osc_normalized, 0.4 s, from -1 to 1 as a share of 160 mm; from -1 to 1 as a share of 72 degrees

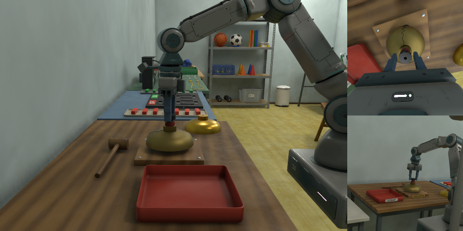R 585 -25 125, 1 0 -100, -19 -98 0, 45. Camera 573 872 338, 0 -97 -23, -100 0 0

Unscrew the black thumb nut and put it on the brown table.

[0.001, -0.001, 0.004, 0.008, -0.001, -0.606, 0.18]
